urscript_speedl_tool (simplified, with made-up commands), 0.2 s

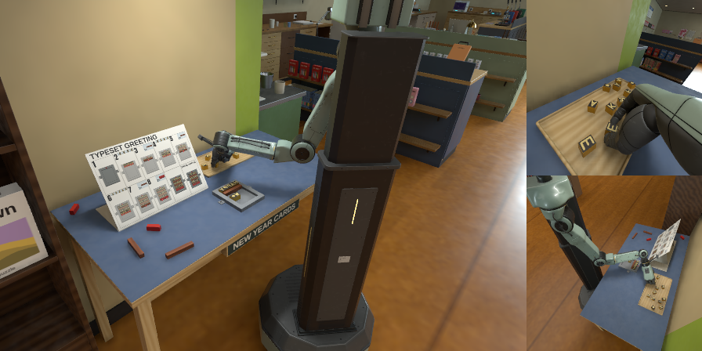R -202 806 1450, -36 91 20, 39 -4 92, 8, tips 19 37 149, 21 76 150, 8 52 89, -13 49 80. Base. Camera 835, 2 51 86, 100 -4 0

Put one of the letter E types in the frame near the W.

speedl(in_tool([0.000, -0.005, 0.000, 0.00, 0.00, 0.00]), a=5)
rq_move(255)
set_thumb([0.004, 0.070, -0.019])
set_index([0.010, -0.062, -0.021])
set_middle([0.001, -0.001, -0.019])
set_ring([0.000, 0.001, -0.014])
set_base([0.000, 0.000, 0.00])
